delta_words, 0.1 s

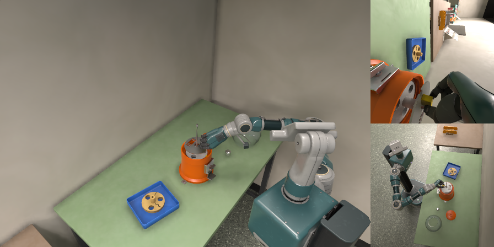R 72 852 937, -64 59 50, -61 1 -79, 1, tips 16 35 124, 17 58 125, 6 45 63, -10 43 56, -22 42 51. Base. Camera 1910, -1 61 79, 100 1 0

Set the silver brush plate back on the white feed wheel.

R right 1 down 8 away 2 ccw 1 tipleft 1 close 1t504528488i504474487m500500500r500500500l500500500 B500500500
